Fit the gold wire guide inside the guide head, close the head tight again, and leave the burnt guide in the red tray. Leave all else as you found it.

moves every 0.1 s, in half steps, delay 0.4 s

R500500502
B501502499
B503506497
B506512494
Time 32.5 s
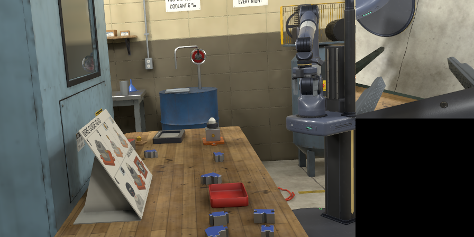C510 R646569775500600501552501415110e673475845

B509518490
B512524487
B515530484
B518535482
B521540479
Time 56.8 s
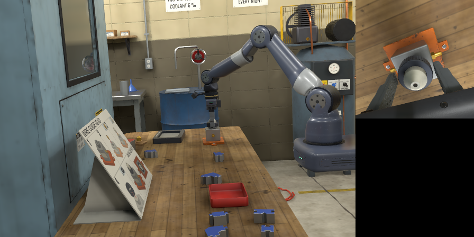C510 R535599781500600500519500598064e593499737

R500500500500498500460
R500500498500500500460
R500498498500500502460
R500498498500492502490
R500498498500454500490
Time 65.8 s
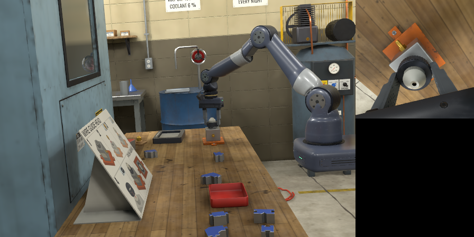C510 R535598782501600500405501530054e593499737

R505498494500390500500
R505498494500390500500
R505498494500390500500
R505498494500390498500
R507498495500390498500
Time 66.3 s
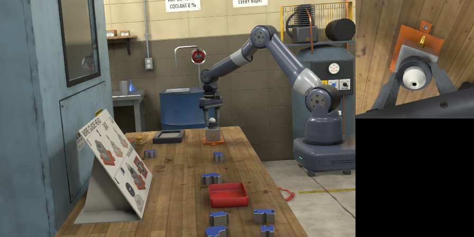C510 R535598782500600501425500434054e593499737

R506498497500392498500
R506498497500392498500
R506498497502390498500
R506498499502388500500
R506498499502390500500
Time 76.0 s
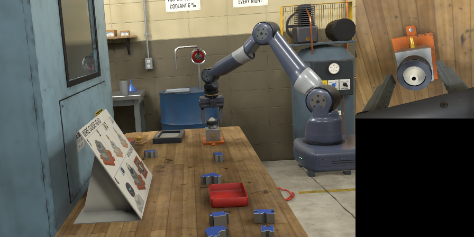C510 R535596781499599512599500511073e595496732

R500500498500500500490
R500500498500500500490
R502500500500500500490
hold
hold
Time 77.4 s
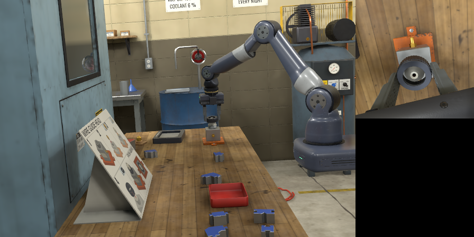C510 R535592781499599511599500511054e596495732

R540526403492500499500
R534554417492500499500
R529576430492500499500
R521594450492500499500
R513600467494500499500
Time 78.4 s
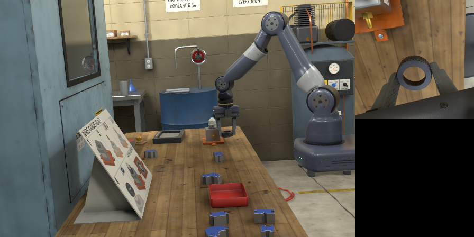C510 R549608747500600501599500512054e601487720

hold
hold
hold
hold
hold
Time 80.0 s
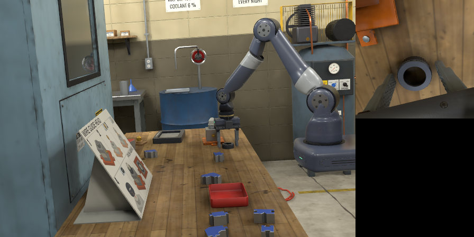C510 R549618747500600500599500512070e594493724

R489408533498500500486
R481416552
R473432568
R468452581
R467468589
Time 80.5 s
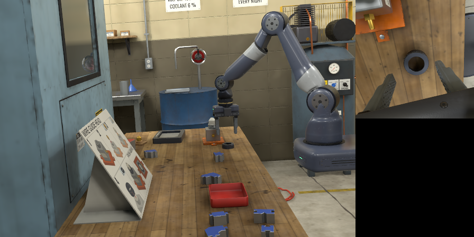C510 R548602749500600501599500512070e602486719

R467484587
R470496579
R478506558
R486512537
R494510518
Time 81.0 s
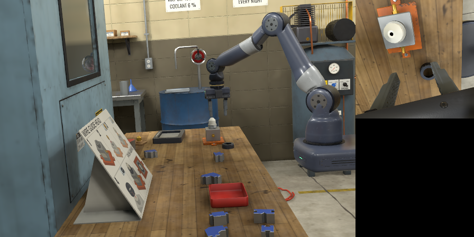C510 R541585768500600499599500512056e602489726

hold
hold
hold
hold
hold
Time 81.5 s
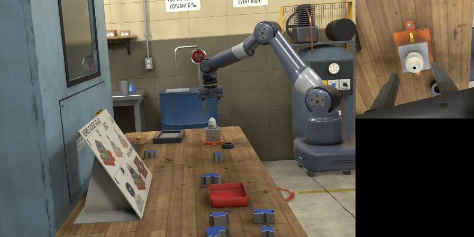C510 R535586781501600499599500512056e596496734

R502498496
hold
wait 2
R500510500
R502524502
R502536500
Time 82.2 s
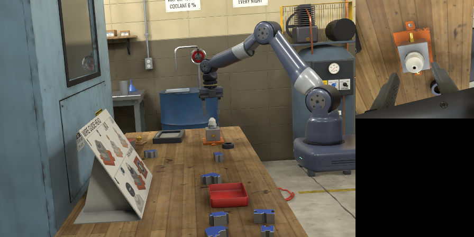C510 R535586781500600500599500511056e596496734

R502538500
R502530498
R502522500
hold
R500502500
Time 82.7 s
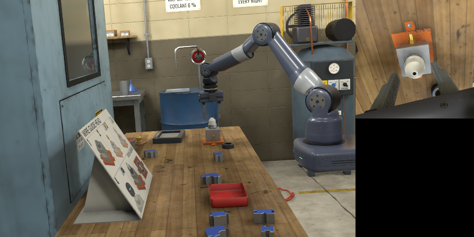C510 R535592781500600500599500512056e595497735

hold
R502500498502500500460
R502500498502500500460
R502498498500500500460
R500498500500500500460
R500498500500500502465
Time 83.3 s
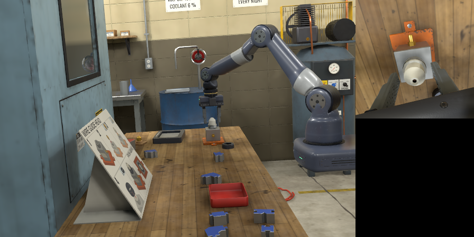C510 R535596781500600500599500512056e594499736

hold
hold
hold
R502484500
R500470496
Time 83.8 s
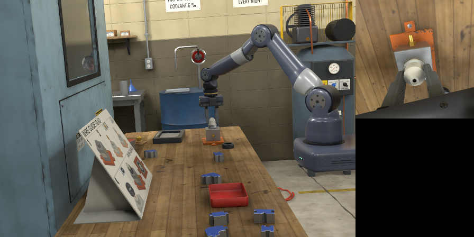C510 R535596781500600500599500512033e594498736

R496456483
R485454464
R474468437
R466488414
R463508406
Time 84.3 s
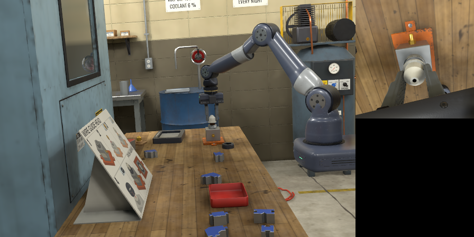C510 R535592781499600500599501511032e595497735

R465524408
R468546418498500500500
R475564431
R483580452
R491588469
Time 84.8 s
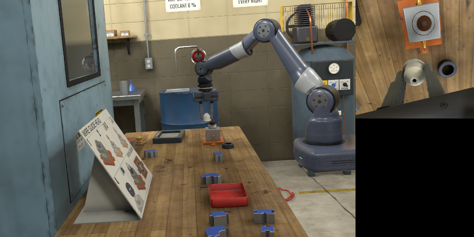C510 R527588761500600501599500512032e594493726

R495580485
R499564494
R502546498
R504530500500500500516
R502512500
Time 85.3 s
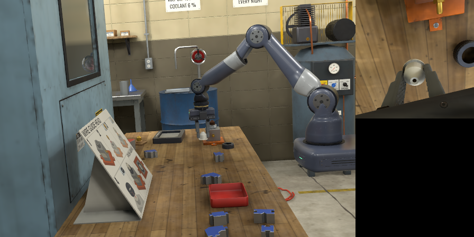C510 R521608747500600500599500512032e585499722

R502502500
hold
hold
hold
hold
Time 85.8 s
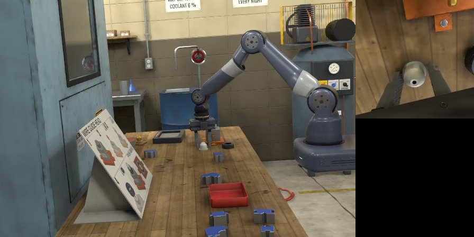C510 R521618747500600500599500512047e580504724

R502482500
R502464500
R502440502
R501422506
R508410519
R515410534500500500497
R525420555
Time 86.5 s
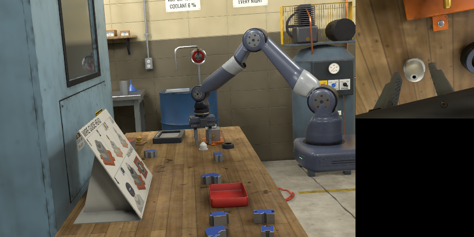C510 R521613747500600500599500512048e581502723

R531436571
R536458586
R539474592
R538490586
R535500578
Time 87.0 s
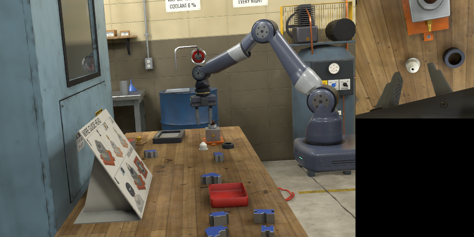C510 R525590756500600500599500511045e591494723

R525514553502500500500
R515520532
R507514513
hold
hold
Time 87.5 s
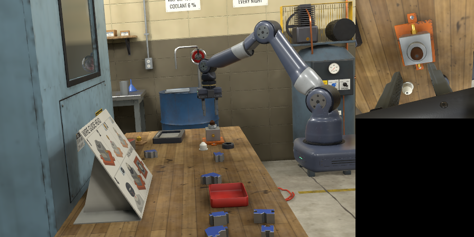C510 R534586779500600499599500511045e596495732

hold
R500510498
R500520500
R502528500
R502530500
R502526498
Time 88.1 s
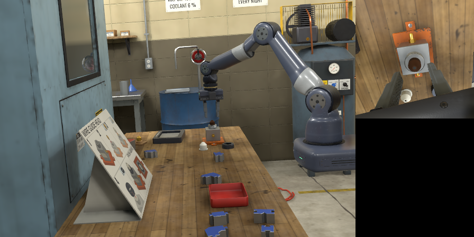C510 R535589781500600500599500511045e596496734

R502518498
R502510498
hold
hold
R500498500500500500460
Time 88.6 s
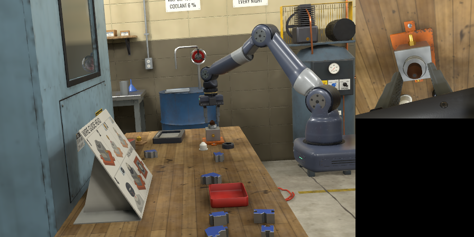C510 R535596781500600500599500511045e594498736

R500498500500500500460
R502498500500500500460
hold
hold
hold
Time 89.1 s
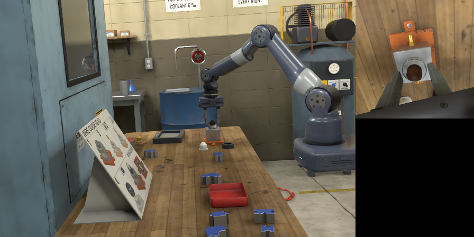C510 R535597781500600500599500511040e593499736

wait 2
R500486498
R500472496
R500462482
R500458460
R499470430
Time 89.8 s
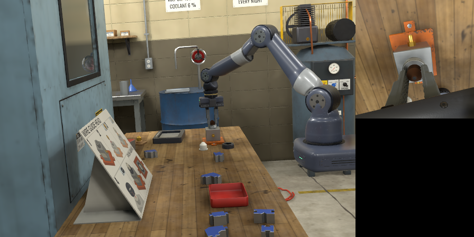C510 R535597781500600500599500511024e593499736

R497484407
R496492395
R498496395
R498498393
R496498393
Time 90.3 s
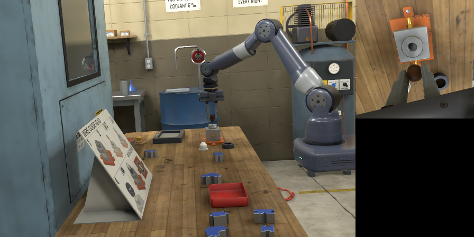C510 R534589770500600500599500511024e597493730

R496498393
R496498393
R496498395
R496498395
R496498393
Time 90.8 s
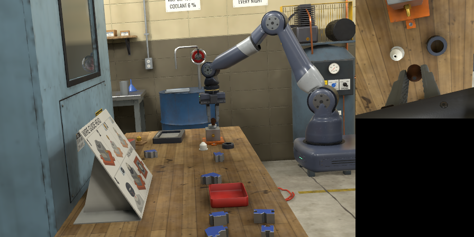C510 R534588741500600501599500511024e600487716

R498500395
R496498395
R496498395
R496498393498500500500
R498498393
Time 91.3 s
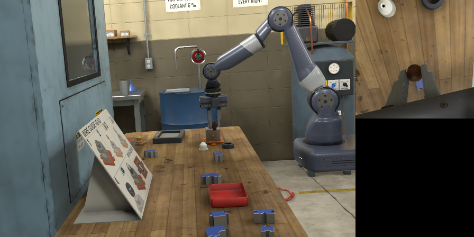C510 R533588713500600501599500511024e602484704

R498498393
R496500395
R496500397
R496500393
R496498395
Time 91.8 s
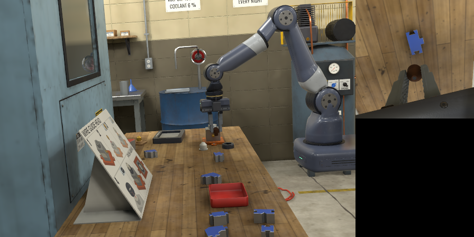C510 R532588684500600501599500511024e602484694

R496498395
R496498397
R496500397
R496500395
R496498393
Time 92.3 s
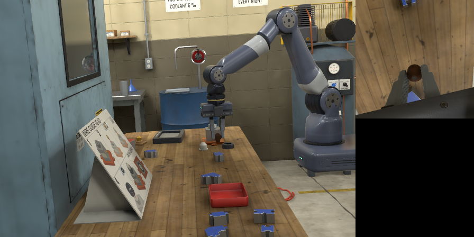C510 R532588655500600501599500511024e599486682

R498498395
R498498397
R496498397
R496500395
R496502395
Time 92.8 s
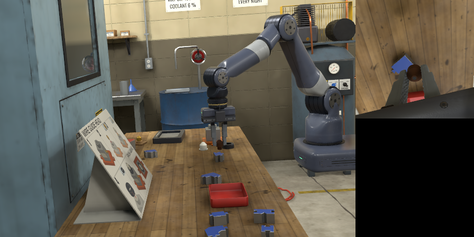C510 R531588626500600501599500511024e595493669

R498506397
R498518401
R497530405498500500500
R498546421
R499558444
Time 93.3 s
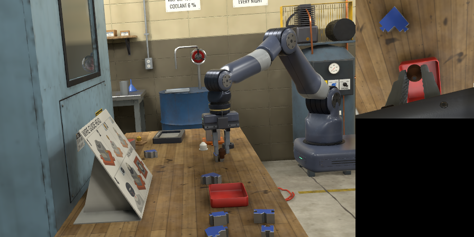C510 R530589597500600501599500511024e590505653

R501554470
R501540488
R500518498
hold
hold
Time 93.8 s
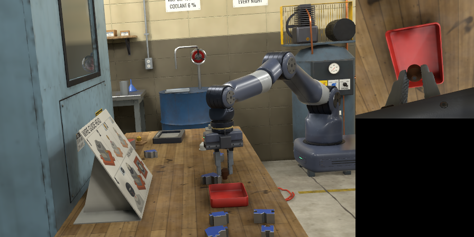C510 R529601576500600500599500511024e585525638

hold
hold
hold
R501496506
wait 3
R502510502
